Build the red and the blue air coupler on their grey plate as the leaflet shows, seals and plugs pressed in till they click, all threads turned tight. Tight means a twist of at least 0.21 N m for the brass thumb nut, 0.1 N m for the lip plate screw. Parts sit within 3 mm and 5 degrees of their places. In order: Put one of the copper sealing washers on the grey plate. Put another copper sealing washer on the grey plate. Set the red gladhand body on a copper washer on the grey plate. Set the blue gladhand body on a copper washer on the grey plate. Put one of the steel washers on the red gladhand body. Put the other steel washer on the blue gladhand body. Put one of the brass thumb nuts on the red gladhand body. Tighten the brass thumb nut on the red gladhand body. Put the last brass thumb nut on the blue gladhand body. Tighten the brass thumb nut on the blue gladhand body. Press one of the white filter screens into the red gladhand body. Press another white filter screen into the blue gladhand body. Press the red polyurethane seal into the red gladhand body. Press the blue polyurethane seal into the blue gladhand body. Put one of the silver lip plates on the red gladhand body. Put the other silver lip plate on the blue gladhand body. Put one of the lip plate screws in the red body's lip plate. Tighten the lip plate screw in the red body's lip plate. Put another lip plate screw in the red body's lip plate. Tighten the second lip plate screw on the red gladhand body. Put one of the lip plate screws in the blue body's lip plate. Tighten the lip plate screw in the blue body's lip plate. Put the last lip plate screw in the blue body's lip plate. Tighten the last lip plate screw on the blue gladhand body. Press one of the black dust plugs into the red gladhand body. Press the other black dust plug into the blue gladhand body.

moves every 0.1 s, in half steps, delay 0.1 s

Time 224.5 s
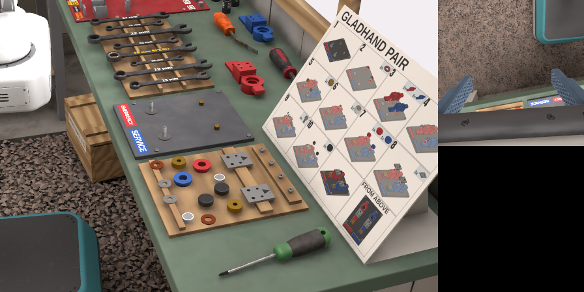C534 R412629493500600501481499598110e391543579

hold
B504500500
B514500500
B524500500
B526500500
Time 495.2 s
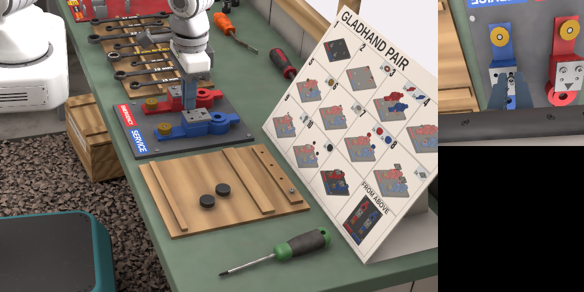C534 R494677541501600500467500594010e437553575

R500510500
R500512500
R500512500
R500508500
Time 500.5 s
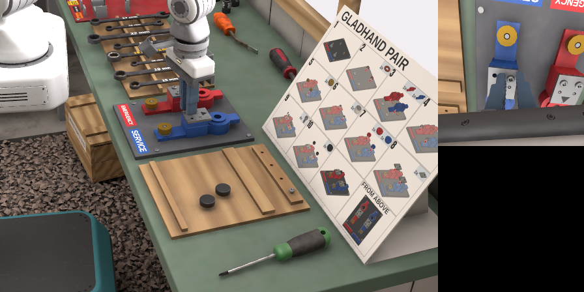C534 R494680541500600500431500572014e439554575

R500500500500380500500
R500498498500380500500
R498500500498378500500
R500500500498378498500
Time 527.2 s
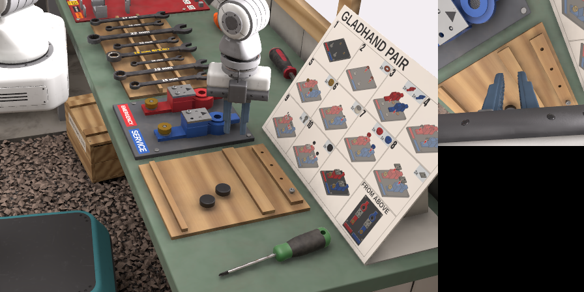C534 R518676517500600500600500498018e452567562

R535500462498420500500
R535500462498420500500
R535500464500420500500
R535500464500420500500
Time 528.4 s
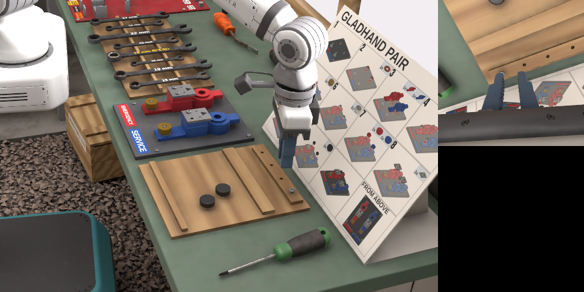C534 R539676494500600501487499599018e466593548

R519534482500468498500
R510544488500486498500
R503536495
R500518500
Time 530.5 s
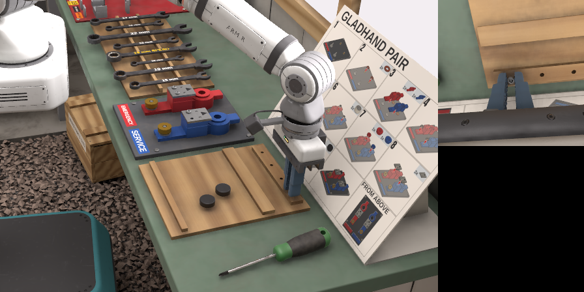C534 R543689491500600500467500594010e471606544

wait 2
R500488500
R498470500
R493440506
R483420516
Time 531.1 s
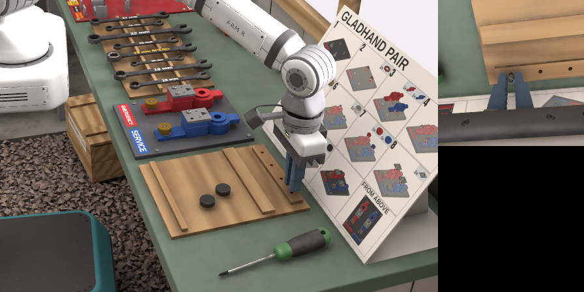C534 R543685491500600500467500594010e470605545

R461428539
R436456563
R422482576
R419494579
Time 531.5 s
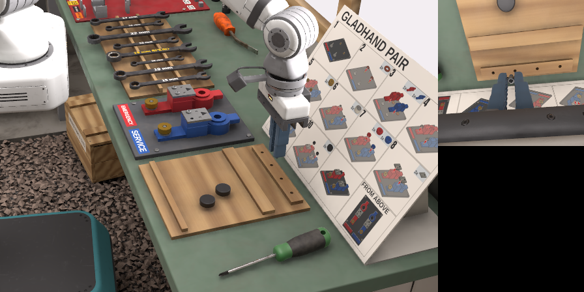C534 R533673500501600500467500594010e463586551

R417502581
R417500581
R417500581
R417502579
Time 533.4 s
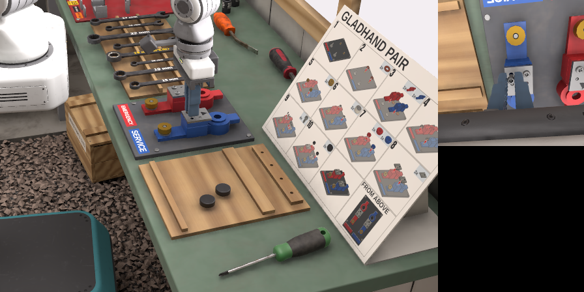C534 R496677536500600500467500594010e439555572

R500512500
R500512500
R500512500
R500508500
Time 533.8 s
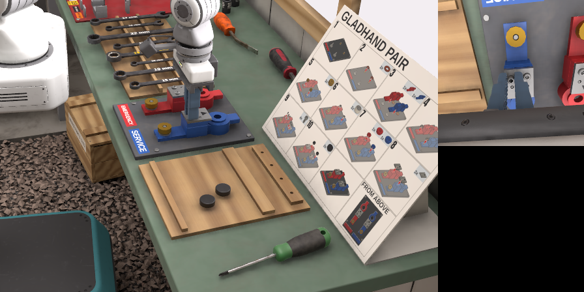C534 R496679536500600500467500594010e440556572

hold
hold
R500500500
hold
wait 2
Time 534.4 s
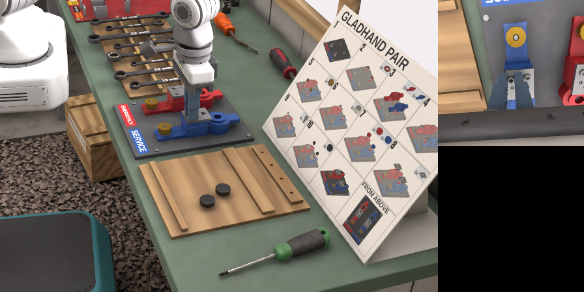C534 R496680536500600500467500594010e440556572

R500500500500500500510
R500500500500500500504
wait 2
R502500500500502500500
R504498501500522500500
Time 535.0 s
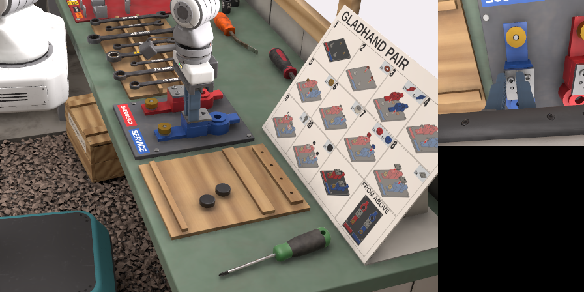C534 R496680536500600500467500595014e440556572

R509496502500546500500
R508496500500560500500
R506500499502564500486
R501502496502584500500
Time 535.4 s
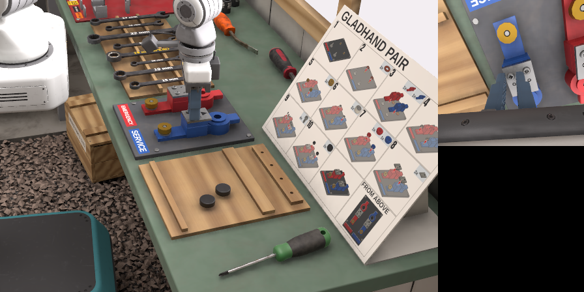C534 R498679536500600500500500600014e441556572

R499502494500608500500
R497500495500620500500
R495500495500624500500
R493500495502624500500
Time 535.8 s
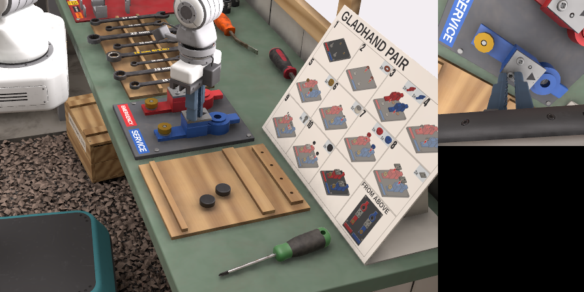C534 R498679535500600500561500579009e441556571

R493502495500624500500
R491502498500624500500
R491500498500624500500
R492502500500624500500
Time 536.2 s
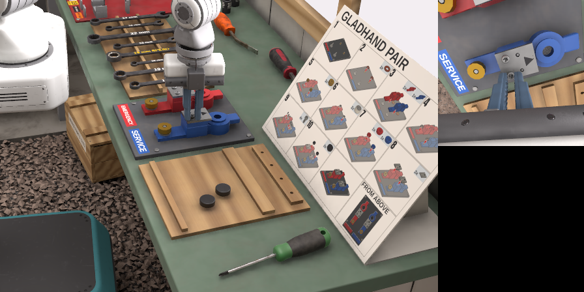C534 R496679534500600500599500490009e440556571

R492502502500614500510
R496500499500534500505
R499500496500440502500
R503502497498388502500
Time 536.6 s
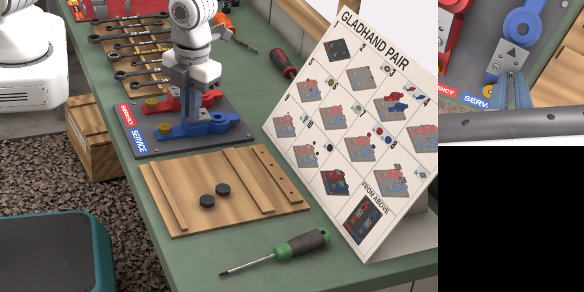C534 R495679534501600500584500446015e440556571

R508502498498376500500
R508500500500374500500
R506498501500376500500
R505498503500376500500
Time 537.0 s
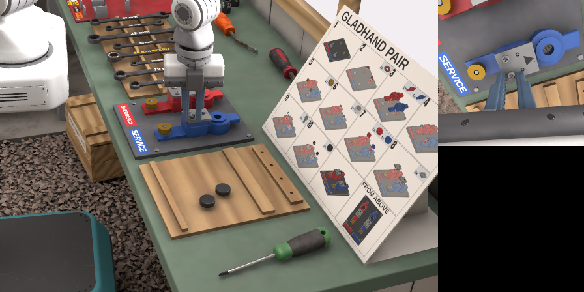C534 R497680534500600500598500520014e440556571

R505500505500376500500
R503500505500376500500
R503500505498386500486
R500500502500466500500
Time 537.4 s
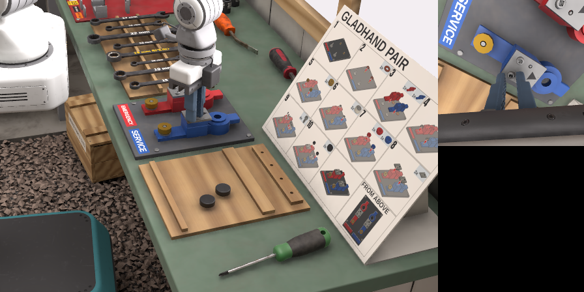C534 R498680535500600501536499593014e441556571

R498500498500558500500
R497500495500612500500
R495500495500624500500
R493500495502626500500
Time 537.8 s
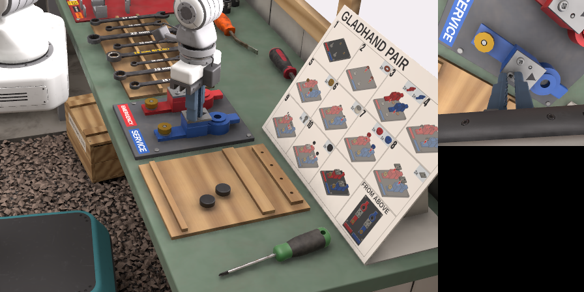C534 R497680535500600500570500572009e441556571

R493500495502620500500
R493500497500594500500
R496500499500564500500
R496500499500546500500
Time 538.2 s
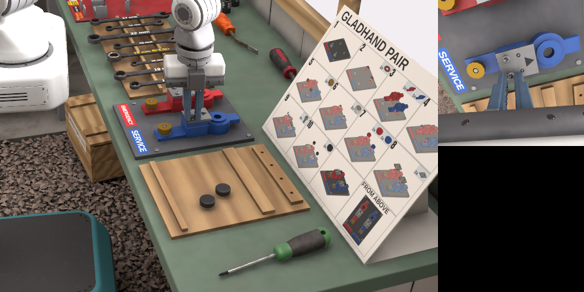C534 R496680534500600500600500504009e440556571

R496500499500540500500
R496500499500540500500
R496500499500544500500
R494500499500570500500
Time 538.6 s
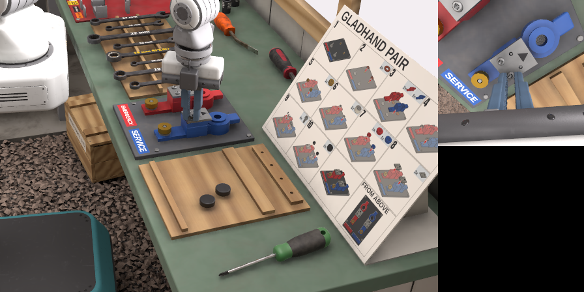C534 R496680534500600501596500473009e440556571

R494500501500592500510
R496500499500530500505
R500500498500440500500
R503500497498388500500
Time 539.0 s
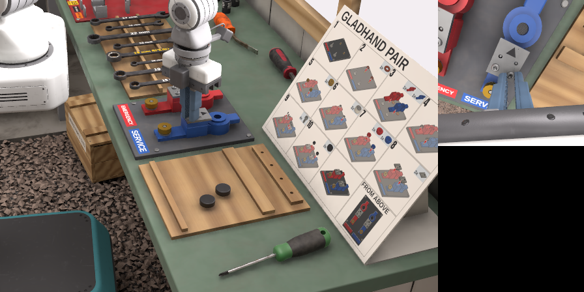C534 R495680535500600500580500440013e440556571

R508500498498376500500
R508498500498374500500
R506498501500376500500
R505500503500376500500
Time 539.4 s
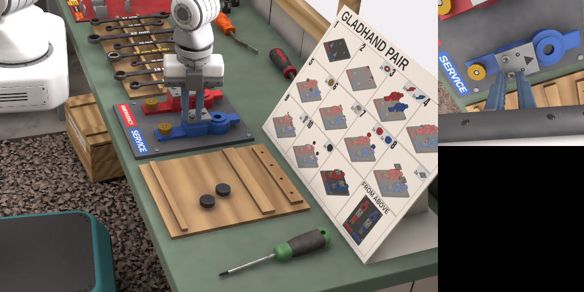C534 R497680534500600500595500531014e440556571

R505500505500376500500
R505500505498376500500
R503500505498386500486
R500500502500464500500
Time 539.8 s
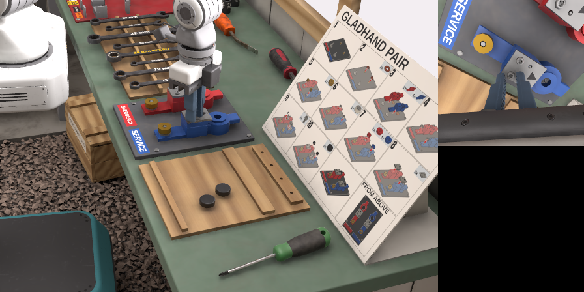C534 R498680535500600500536500593014e441556571

R497500497500558500500
R497500495500612500500
R495500495500624500500
R493500495502626500500
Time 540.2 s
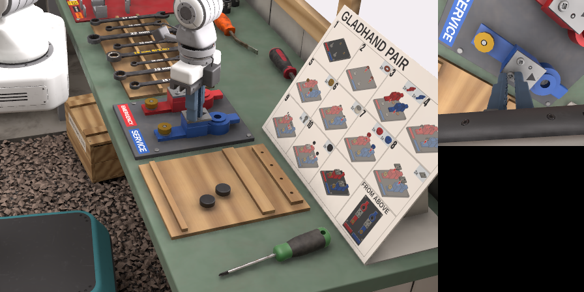C534 R497680535500600500569500572009e441556571

R493500495502626500500
R491500498500624500500
R491500498500624500500
R492500500500624500500
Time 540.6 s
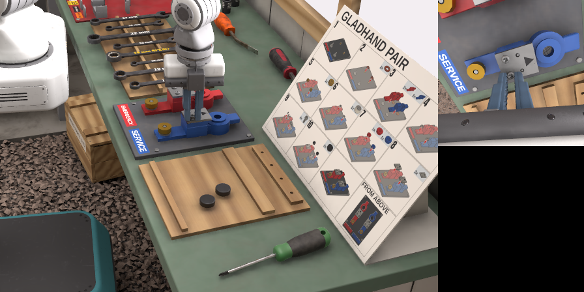C534 R496680534500600500600500490009e440556571

R492500502502614500510
R496500499500534500505
R500500498498440500500
R505500497498388500500
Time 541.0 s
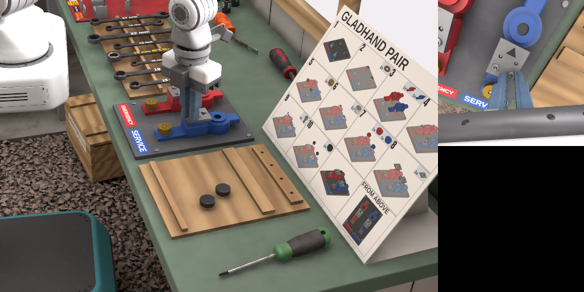C534 R495680534500600500584500446014e440556571

R508498498500376500500
R506498501500376500500
R506500501498376500500
R507500503498376500500
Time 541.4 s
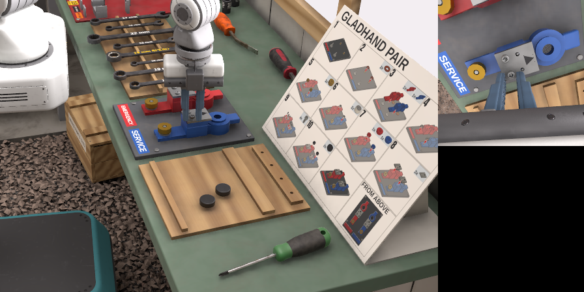C534 R497680534501600500595499531014e441556571

R505500505500376500500
R503500505500376500500
R501500506498386500486
R500500502498464500500
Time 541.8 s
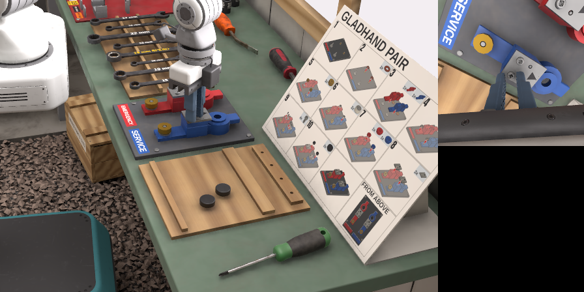C534 R498680535501600500536499593014e441556571

R500500498500558500500
R497500495502612500500
R494500493502624500500
R495500495500624500500
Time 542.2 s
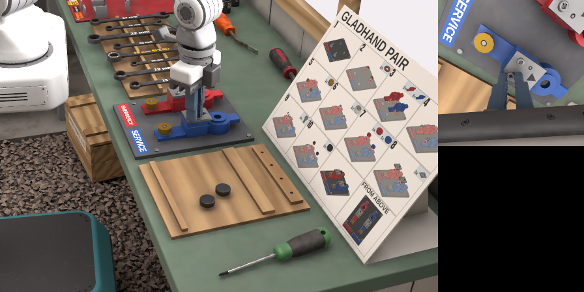C534 R497680535500600500570500572009e441556571

R493500495500622500500
R493500497500594500500
R495500497502564500500
R495500497500546500500
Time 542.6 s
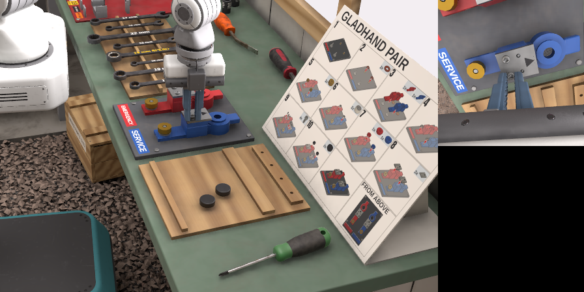C534 R496680534500600500600500504009e440556571

R496500499500542500500
R496500499500540500500
R496500499500544500500
R494500499500570500500
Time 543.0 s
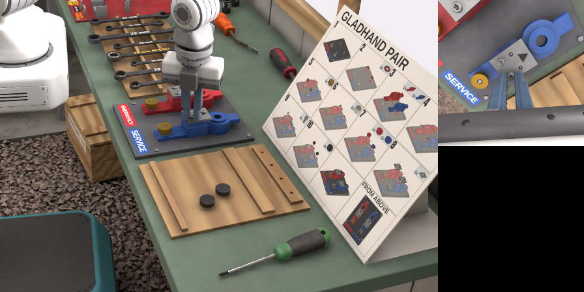C534 R496680534500600501597500477009e440556571

R492500500500596500500
R494500499500574500500
R496500499500532500500
hold
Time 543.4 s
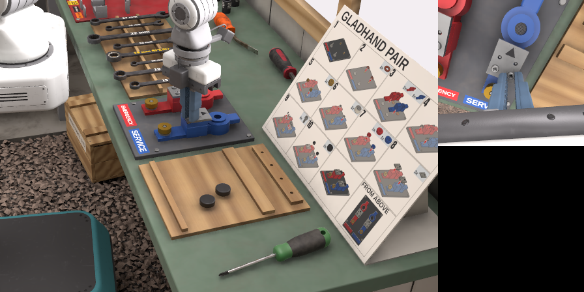C534 R495680535501600501571500429009e440556571

hold
R499500496498450502510
R501500496498398500504
R503500495498374500500
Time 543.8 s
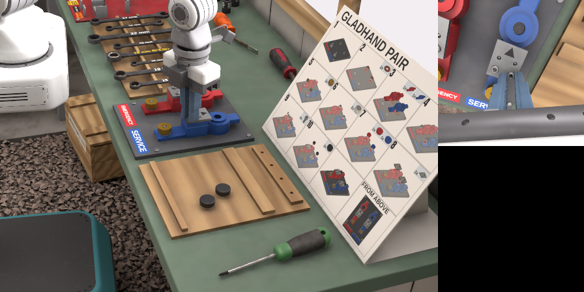C534 R496680535500600501578500437009e440556571

R505498497498374500500
R508498500498376500500
R507500503500376500500
R505500503500376500500
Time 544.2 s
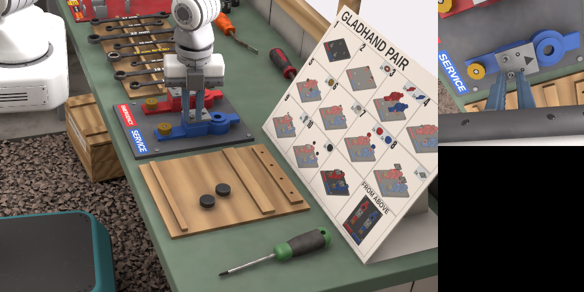C534 R497680534500600500594500533013e441556571

R505500505498376500500
R503500505498376500500
R501500506500392500486
R500500502500474500500
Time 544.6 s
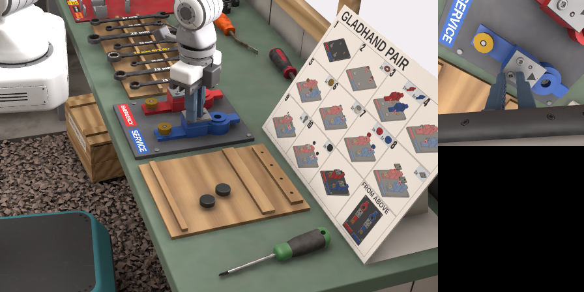C534 R498680535500600500543500590013e441556571

R499500496500566500500
R497500495500614500500
R494500493502624500500
R493500495502626500500
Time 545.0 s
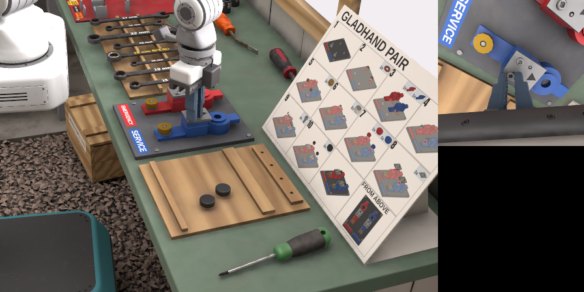C534 R497680535500600500563500578009e441556571

R493500495500626500500
R491500498500624500500
R491500498500624500500
R492500500502624500500
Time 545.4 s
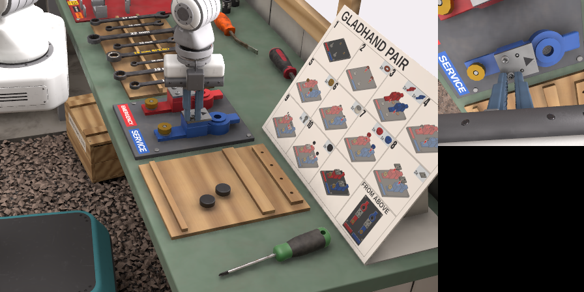C534 R496680534501600500599499488009e440556571

R492500502500608500510
R496500499500524500505
R499500496500434502500
R505500497500386500500
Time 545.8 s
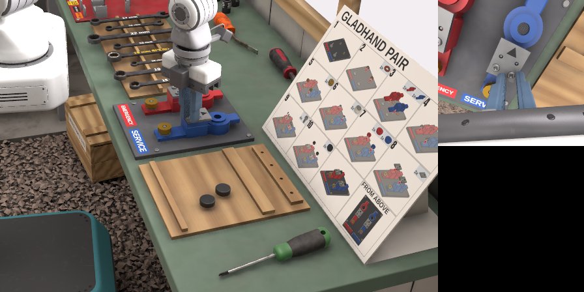C534 R495680534501600500585500448019e440556571

R508500498498376500500
R506498501498374500500
R507498503500376500500
R507500503500376500500
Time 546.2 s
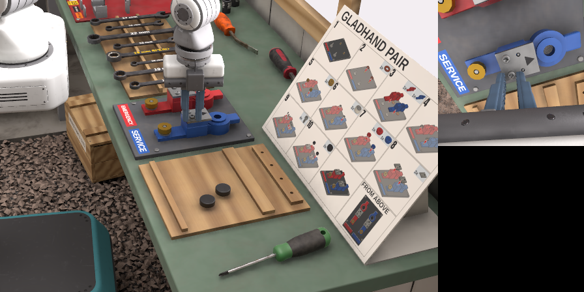C534 R496680534500600500597500522014e441556571

R505500505500376500500
R503500505498376500500
R501500506498392500486
R500500502500474500500
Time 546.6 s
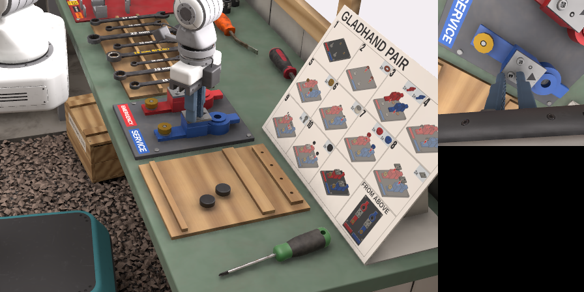C534 R498680535500600500534500594014e441556571

R499500496502566500500
R497500495500614500500
R495500495500624500500
R495500495500626500500
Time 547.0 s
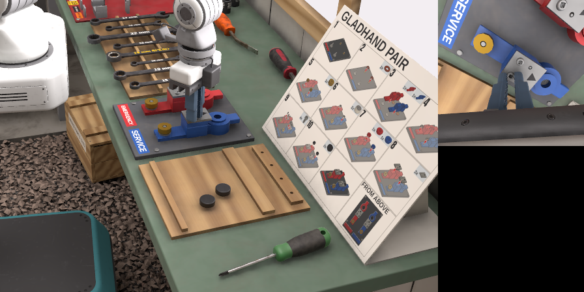C534 R497680535500600500562500578009e441557571

R493500495502626500500
R493500497500624500500
R491500498500624500500
R492500500500624500500
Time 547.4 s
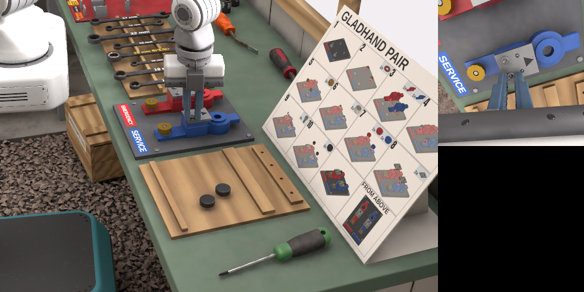C534 R496680534500600500600500499009e440556571

R492500500500608500510
R496500499500524500505
R501500496500434500500
R505498497498386500500
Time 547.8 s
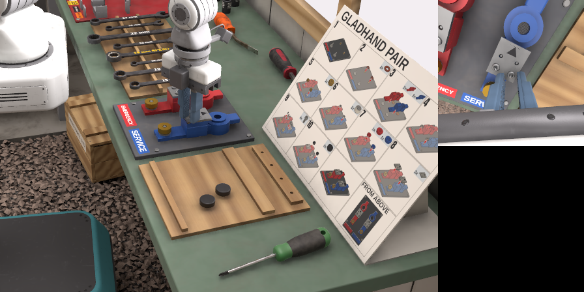C534 R495680534500600500581500441019e440556571

R508500498498376500500
R506500501500376500500
R507500503500376500500
R505500503500376500500
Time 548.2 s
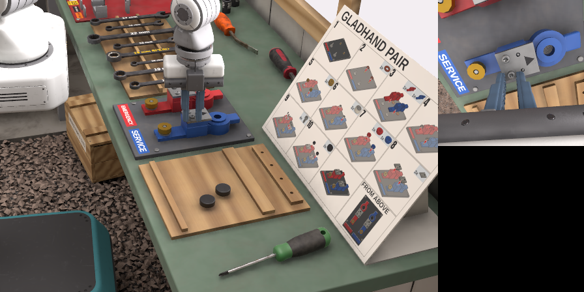C534 R497680534500600500594500533014e441556571

R505500505498376500500
R503500505498376500500
R503500505500392500486
R500498502500474500500
